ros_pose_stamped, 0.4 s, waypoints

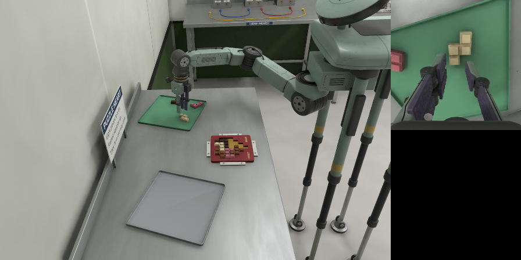R 778 -119 910, 6 -1 -100, 53 84 3, 29. Base. Camera 621 1196 1712, 6 -81 -58, -100 -4 -5
pose: {position: {x: 0.7775, y: -0.1188, z: 0.9102}, orientation: {x: 0.278, y: 0.960, z: 0.006, w: 0.029}}
gripper: {position: 0.0294}
base: {forward: 0.0000, left: 0.0000, turn_left: 0.000}

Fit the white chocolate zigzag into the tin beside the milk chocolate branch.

pose: {position: {x: 0.7809, y: -0.1228, z: 0.8998}, orientation: {x: 0.265, y: 0.964, z: 0.003, w: 0.001}}
